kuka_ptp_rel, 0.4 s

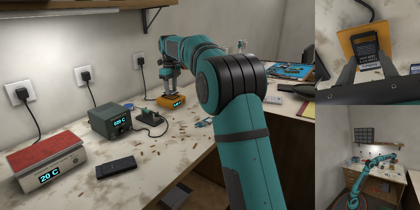R joints -9 27 65 0 87 144, 917 139 79, 0 0 -100, 71 -70 0, 45. Camera -16 194 424, 91 2 -41, -1 -100 -8

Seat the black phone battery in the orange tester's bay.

PTP_REL {A1 -0.02, A2 -0.06, A3 0.16, A4 0.00, A5 -0.09, A6 0.03}
GRIP(40.4)
